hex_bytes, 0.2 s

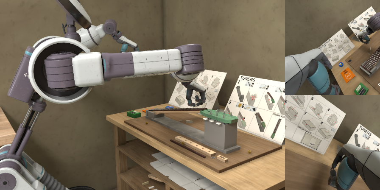R 297 465 1651, 1 100 0, 94 -1 35, 0, tips 24 43 133, 27 72 136, 9 55 84. L -82 214 1880, 0 100 0, -94 0 -35, 42, tips 21 -16 153, 21 -101 155, 9 -55 92. Base. Camera 566, -1 23 97, 100 4 0

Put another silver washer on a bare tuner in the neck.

5CE79976C8077F6879FF280B8167F480D7EF7F68007FF7EE800800800800800800A6B800800800800800800800800800800800800
